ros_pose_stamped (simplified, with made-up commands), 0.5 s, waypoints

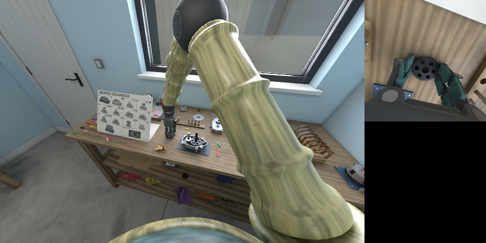R 767 -9 19, 0 0 -100, 93 -37 0, 60. Base. Camera 136 -11 618, 78 -10 -62, -13 -99 0
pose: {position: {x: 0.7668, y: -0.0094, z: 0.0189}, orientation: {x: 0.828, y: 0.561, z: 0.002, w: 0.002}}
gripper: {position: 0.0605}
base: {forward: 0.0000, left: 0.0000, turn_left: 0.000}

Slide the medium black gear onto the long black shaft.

pose: {position: {x: 0.7587, y: -0.0176, z: 0.0950}, orientation: {x: 0.828, y: 0.561, z: 0.001, w: 0.002}}
gripper: {position: 0.0507}
base: {forward: 0.0002, left: 0.0000, turn_left: 0.000}
